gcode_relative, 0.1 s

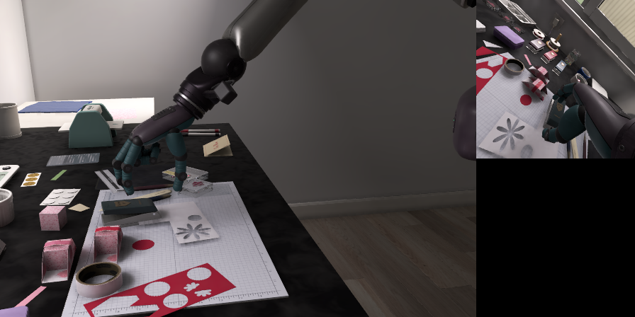R 566 320 78, 5 8 -100, 57 82 9, 66, tips 15 6 124, 24 87 125, 6 88 125, -10 40 66, -21 39 60. Camera 45 820 344, 55 -78 -30, -82 -57 0

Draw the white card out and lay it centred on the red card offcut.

G91 G1 X-11.8 Y-9.5 Z-3.9 A-0.7 B0.7 C0.7 S66.1
